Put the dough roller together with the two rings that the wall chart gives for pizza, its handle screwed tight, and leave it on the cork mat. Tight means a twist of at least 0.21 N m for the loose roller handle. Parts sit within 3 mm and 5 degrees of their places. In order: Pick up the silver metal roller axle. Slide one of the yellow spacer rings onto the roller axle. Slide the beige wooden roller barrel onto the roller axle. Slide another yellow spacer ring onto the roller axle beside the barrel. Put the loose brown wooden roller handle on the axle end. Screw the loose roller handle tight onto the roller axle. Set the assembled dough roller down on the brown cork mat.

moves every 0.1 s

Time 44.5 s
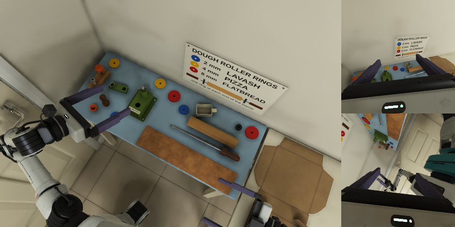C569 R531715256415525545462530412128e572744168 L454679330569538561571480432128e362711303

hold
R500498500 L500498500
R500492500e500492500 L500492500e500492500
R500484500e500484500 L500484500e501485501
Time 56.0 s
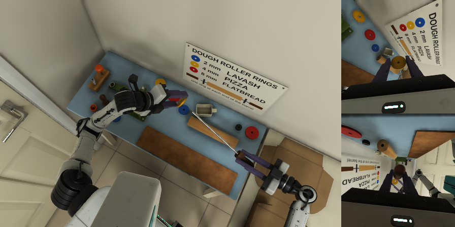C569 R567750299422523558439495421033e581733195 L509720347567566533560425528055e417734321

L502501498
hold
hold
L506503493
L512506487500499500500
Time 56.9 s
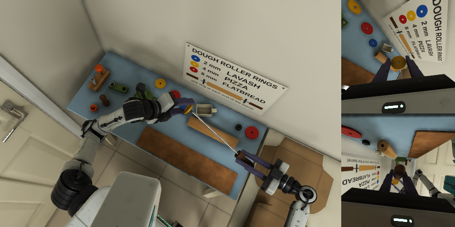C569 R567750299422523558439495421033e581733195 L515723341567566533560425529055e422736320

L505503495
L504502496
L503501498
hold
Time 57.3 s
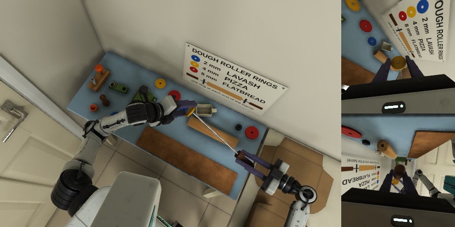C569 R567750299422523558439495421033e581733195 L517724340567566533560425529055e423737319

L500500500
hold
hold
L501500498500499500500
L502501496
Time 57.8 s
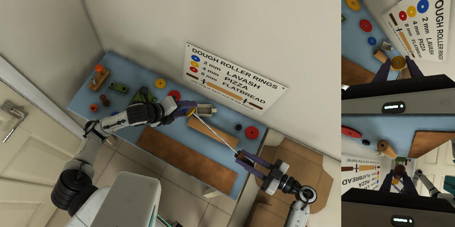C569 R567750299422523558439495421033e581733195 L517724339567566534560425529055e424737319

L504502495
R499499501 L506503495
R495497504 L508504495497504498500
R491495508 L510506494494507497500e500507493
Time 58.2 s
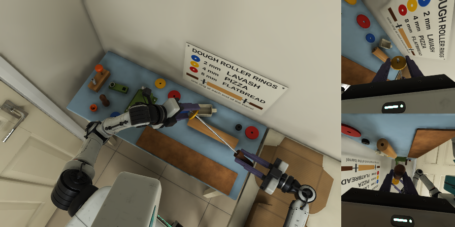C569 R565749300422523558439495421033e581733195 L520725337569566529560425529055e425738318

R485493512 L514508491495506497500
R481490515 L518509487498503498500
R479489516 L519509486
R479489516 L518509486
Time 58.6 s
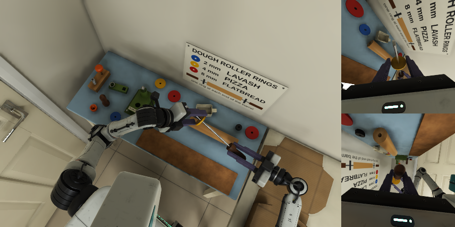C569 R558745306422523558439495421033e580733198 L527729332572566524559425529055e428740315

R479489516 L518509486
R480489516 L518508486
R481490515 L517508487
R482490514 L516508488e513505492
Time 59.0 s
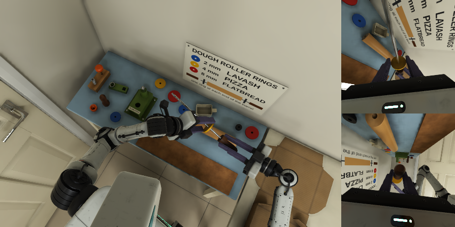C569 R548740314422523558439495421033e578734202 L536733325572566524559425529055e434742313

R485491512 L514506489e512505493
R488493509 L511505491e508503495
R492496506 L507504494e505502497
R495497504 L504502496
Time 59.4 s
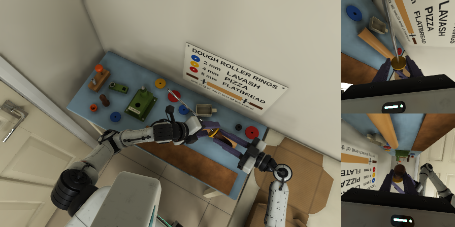C569 R543738317422523558439495421033e578734206 L540735322572566524559425529055e438744310

R497498502 L502501498
hold
hold
L500500500500500500520
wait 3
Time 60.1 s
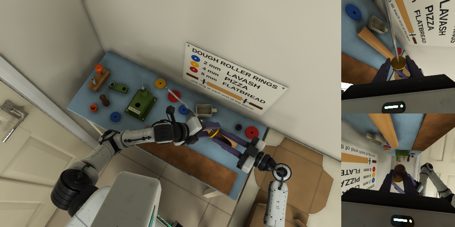C569 R543738318422523558439495421033e577734206 L540736321572566524559425529055e438744310

hold
hold
L498498499
L490491496
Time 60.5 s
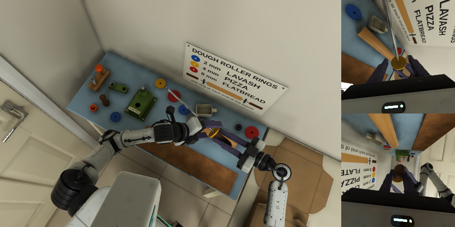C569 R543738318422523558439495421033e577734206 L540735321572566524559425529075e438744310

L482483494
R501499499501501500500 L484486495504502498500
R503499497502501499500 L490494497509502497500
R504499495502501498500 L496501498513503496500
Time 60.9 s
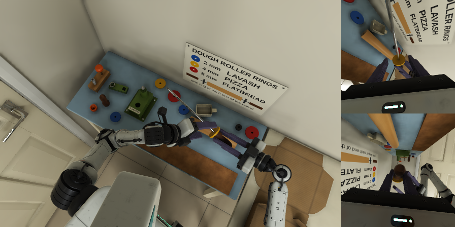C569 R543737317423523559439497421033e578734205 L534730319574562527557422523075e434743312

R505499495502502498500 L500505500516503495500
R505499495503502498500 L501506501518503494500
R504499495503501499500 L502505500518504493500e470508487
R504499495503501499500 L502506499517504494500e471508486
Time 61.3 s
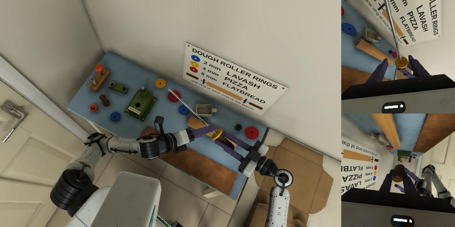C569 R545737315425523562437501423033e578735201 L534732319580546537551414498075e422747308

R505499495503502498500 L502506499517504494500
R505498495502502498500 L503506499518504494500
R504498496502502498500 L503506499517504494500
R505499496503502498500 L502506500517504493500
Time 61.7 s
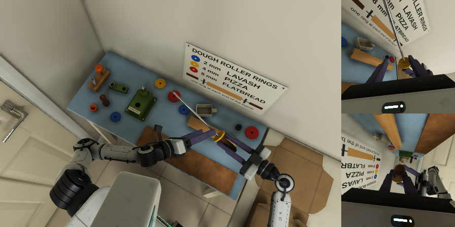C569 R548737313428523565434506425033e579735197 L535735319586528542542413472075e410748302

R505499495503501498500 L502506500517504494500
R505498494503501498500 L502506499517504494500
R506498493503502497500 L502506499518505495488
R507499492504503497500e498504487 L502506499518506496500
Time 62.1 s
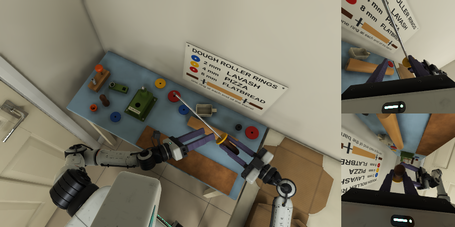C569 R550736310430523568433512427033e579735193 L536738319591509541532421447075e402749296

R508498492505503497500e497504487 L503506500517507496500
R510498491505503496500e498502485 L503507501516508497500
R510497490505503496500 L502508500516509499500
R510498489506504496500 L502508501516509500500
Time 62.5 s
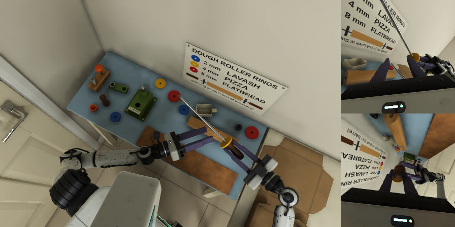C569 R554735306435522573430522432033e578736186 L537741319595495530521437425063e398750292

R512497488507505495500 L502508502515510501500
R513497487507505494500 L502507503515511503500
R513497486507504494500 L501507505514511504500
R514496485507505494500 L501507506513512505500
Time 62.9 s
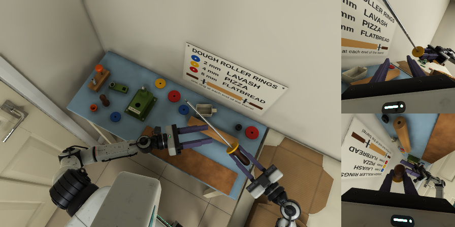C569 R560734300443519580428535440033e576737176 L538744320599494513509457410063e398748295

R515496485508505493500 L502508506513512507500
R515496485508505493500 L501508506512512508500
R514496485508505494500 L500508507511512509500
R515496484508506494500 L500507508510512510500
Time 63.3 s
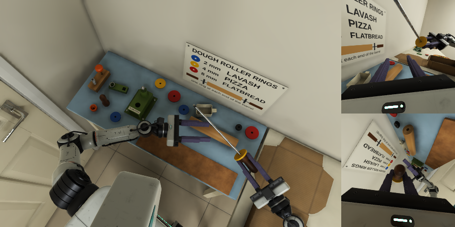C569 R566733293452515586428549451033e573737166 L539748323600505494495475403063e399739309

R515496484508506493500 L500507508509512511500
R515496484509505493500 L499508508509512511500
R515496484509505493500 L499508509510512511500
R515496484508506493500 L499508509510512512500
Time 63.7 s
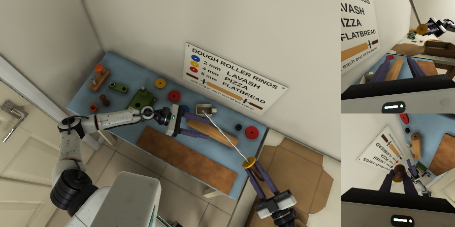C569 R573731286461508592430563465033e567739158 L539751327595523478480487403063e403728321

R515495484508506493500 L499508509509512512500
R515495484509505494500 L499509509509511512500
R515495484509505494500 L500511508509511511500
R516495483508506493500 L502513508510512511500
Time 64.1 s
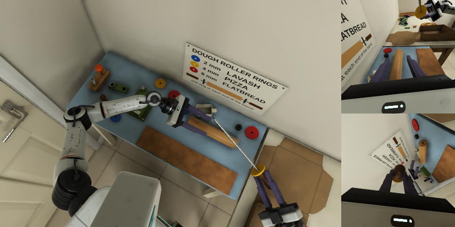C569 R580729278470500595435573480033e559743153 L538756331584543466464496407063e411721328

R515495484508506493500 L503515508509512511500
R511496487506504495500 L505515505507508509500
R507498492504503497500 L506515501505505505500
R503499496 L504510500
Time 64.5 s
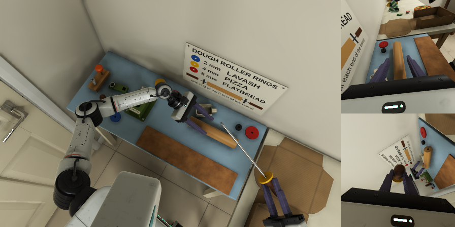C569 R585728272476493597441580491033e552746152 L540762333573556461452501412063e422718331

hold
L500500500500500501500
hold
hold
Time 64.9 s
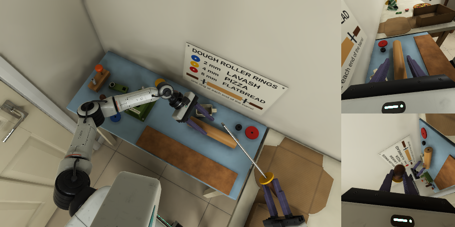C569 R586727272477493597441580492033e552746151 L541763333572557460451501413063e423718331

hold
hold
L504507498
L509514495500499499500
L513519493
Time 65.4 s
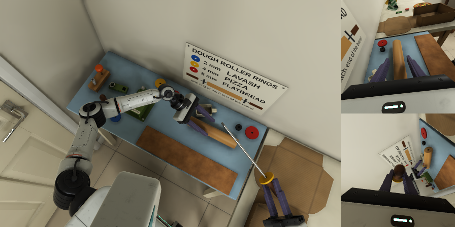C569 R586727272477493597441580492033e552746151 L543766332572557461452501412063e424720331

L513521494
R500499500501500500500 L512521493
L511518494
L508512496
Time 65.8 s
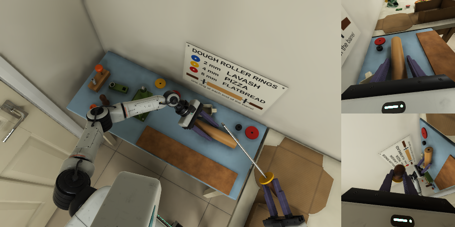C569 R586727272477493597441580492033e552746152 L548775329572557461452501412063e430724328

R500500500 L505508498
hold
L500501500
hold
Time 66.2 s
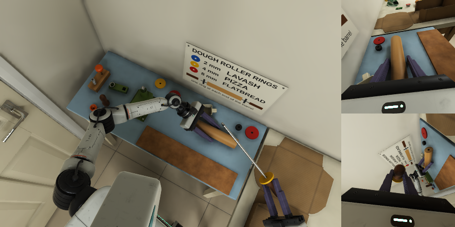C569 R586727272477492597441580492033e552746152 L549777328573557461452501412063e432725327

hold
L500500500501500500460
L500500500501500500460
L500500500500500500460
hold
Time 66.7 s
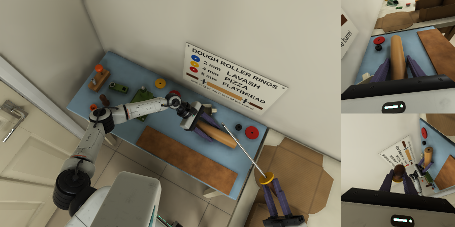C569 R586727272477492597441580492033e552746152 L549777328573557462452502412062e431725327

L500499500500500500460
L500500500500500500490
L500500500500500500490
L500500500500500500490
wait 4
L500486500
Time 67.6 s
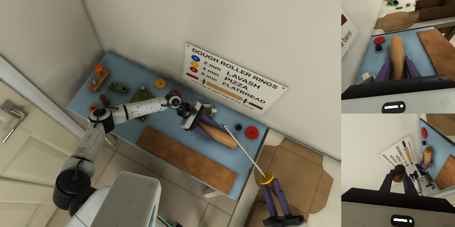C569 R586727272477493597441580492033e552746152 L549777328572557461452501412047e431725327

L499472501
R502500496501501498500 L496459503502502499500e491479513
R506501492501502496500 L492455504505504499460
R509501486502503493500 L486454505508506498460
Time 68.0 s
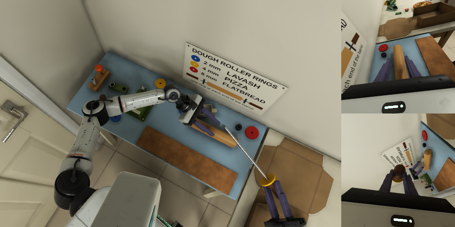C569 R587728270479493597444583494033e551746151 L547759330572559462449507414042e427717332

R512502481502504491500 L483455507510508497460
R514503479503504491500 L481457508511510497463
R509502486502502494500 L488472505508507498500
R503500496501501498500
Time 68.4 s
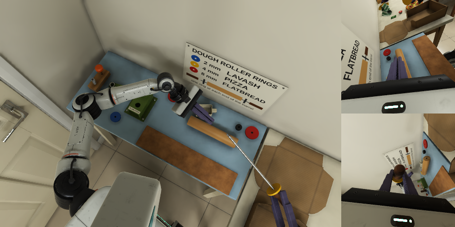C569 R592729262482492598454589499033e547747149 L540744332570561463441521422000e422709335

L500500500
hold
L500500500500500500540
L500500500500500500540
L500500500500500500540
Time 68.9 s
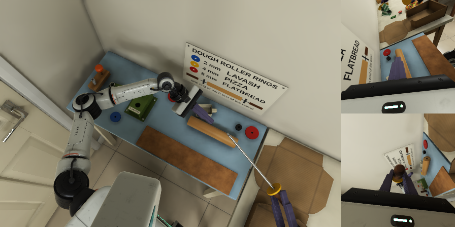C569 R592729263482492598454589499033e547747149 L540744333570561463441520422000e422709335

R500499498 L501507499498498501540
R501499496501501499500 L502519499495495503540
R501499495501501498500 L504530498492493504538
R500499495501501498500 L506536498490491504500
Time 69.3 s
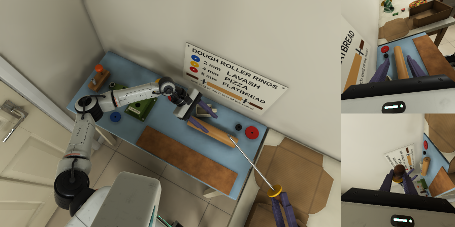C569 R592729261483491598455590500033e546747149 L542754332570561463447510416064e423712334

R500499496 L508539497492492503500
L511539496496495502500
R500500499 L512537496
L511533496
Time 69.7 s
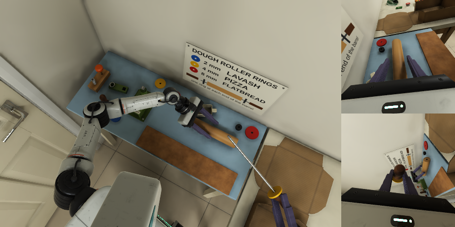C569 R592729260484491598456590501033e545747148 L547771330571561463452503412064e428719331

L508526496
L506517498
L503509499
hold
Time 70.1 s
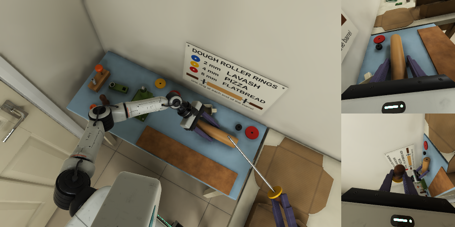C569 R592729260484491598456590501033e545747148 L549777329571561464452504412064e431723329

hold
hold
L500500500500500500460
L500500500500500500460
L500500500500500500460
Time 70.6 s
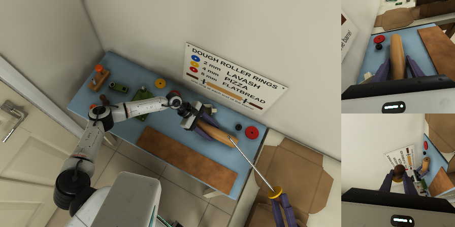C569 R592729260484491598456590501033e545747148 L549777329571561464452504412049e431723329

L500499500500500500460
L500500499500500500490
L500500500500500500490
L500500500500500500490
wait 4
L500487500
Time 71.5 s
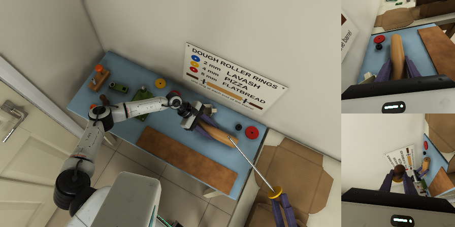C569 R592729260484491598456590501033e545747148 L549777329571561464452504412047e431723329

L499472501
R501499497501501498500 L495459503502502498500
R503500494501502496500 L489454504504505497500
R504501490502502495500 L485453505507508496500
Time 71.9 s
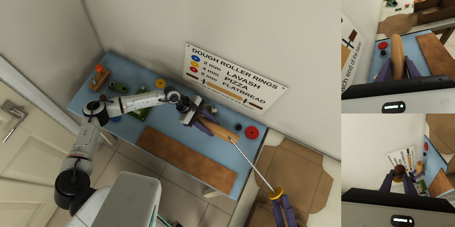C569 R593729259485491598459591502033e544748148 L546762330571561464449508414047e427717333

R505501487502502494500 L482454506509510495500
R506501487502503493500 L481455506510511495500
R505500487502503493500 L480456505511511495500
R505500488502503493500 L481455503511510496500
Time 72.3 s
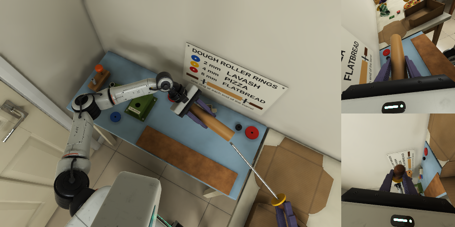C569 R595729253488490599469595506033e540748147 L538742333569562463438525426047e420708335

R505500488502502493500 L482454502511510496500
R505501489502502494500 L483454500511509497500
R505501490502502495500 L485455498512508497500e492477504
R504500491502502495500 L490458492512508497500e497478504
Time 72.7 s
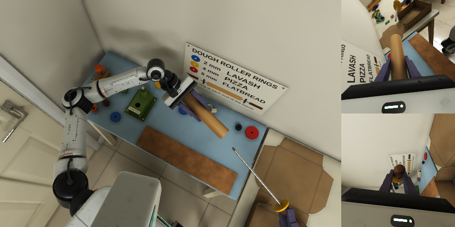C569 R597730248490488599478597509033e538749148 L530722333567565465430540441047e415699337

R503500492502502496500 L496463486510507498500e501483503
R502500495501501498500 L503478485506504499500e505491502
R501499498 L508492487503502499500e506497501
R501499500500500499500 L506499493
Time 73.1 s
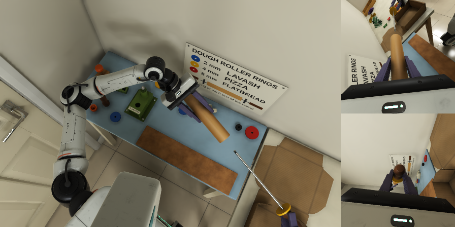C569 R598730246491487599482598511033e537749148 L531712327566568467427548451047e417694338

L502499498
hold
hold
L504501494
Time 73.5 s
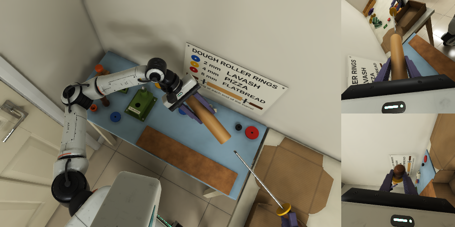C569 R599730246491487599483598511033e537749148 L531712326566567467427548451047e417694338

L508502489
L509503486499500499500
L509502486
L508502489
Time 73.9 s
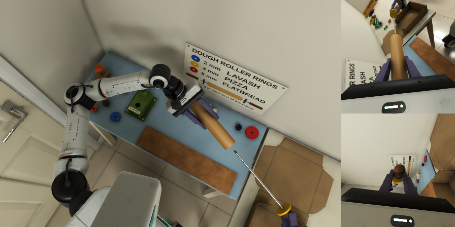C569 R599730246491487599483598511033e537749148 L535713322567567467427548451047e420695338

L507501491
L506501492
L505501493
L504500495
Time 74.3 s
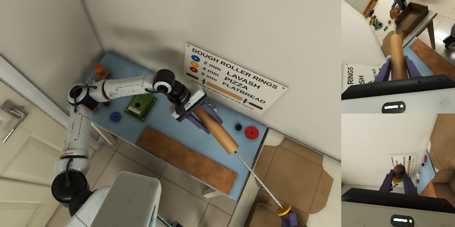C569 R599730246491487599483598511033e537749148 L538714317567567467427548451047e423696339

L504500496
L502500497
hold
hold
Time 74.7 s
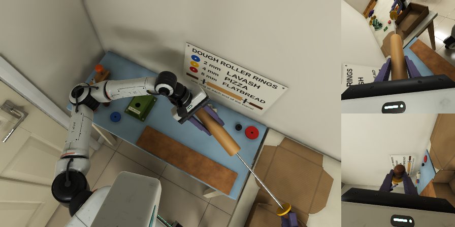C569 R599730246491487599483598511033e537749148 L539715316567567467427548451047e424696339

hold
L501499499
L503499498501500501500
L504500496
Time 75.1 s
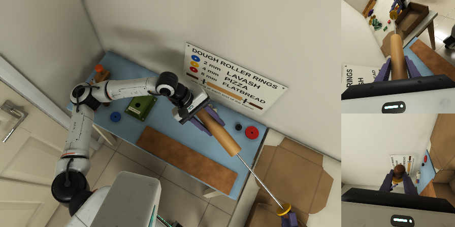C569 R599730246491487599483598511033e537749148 L540715315566568467427548451047e425695339

R499500500 L505501493
R495498505 L507501490
R490497511 L511502487
R486495515501499500500 L515503485500501499500
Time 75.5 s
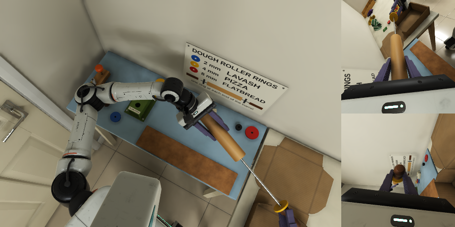C569 R596729249491487599483598511033e536750148 L544716311566568467427548451047e428696339

R485495517501498500500 L518504484499502500500
R484495518501495500500 L521505486499503500500
R484495518501493500500 L523504487500504500500
R484495518502493499500 L523504486500504500500
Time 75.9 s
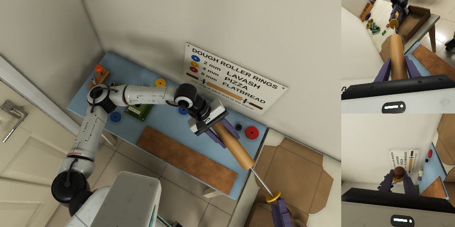C569 R589727257485486598483598511033e537751151 L554718304563568463424547455047e439697338

R483494518502493499500 L521504485499504500500
R483495517501492499500 L519504485499505500500
R485495516501493499500 L516504485499505500500
R488496513501494500500 L513503486499504500500
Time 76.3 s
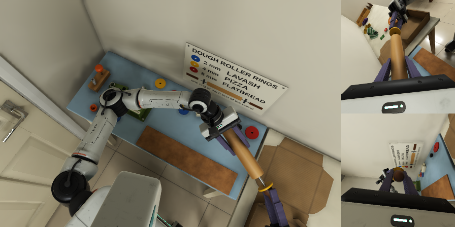C569 R583725264477485596483598511033e541752155 L561720298560568458421546460047e449697335

R490496510501495500500 L510502488499503500500
R493497507501496499500 L507501491
R495498505 L504501494500501500500
R497499502
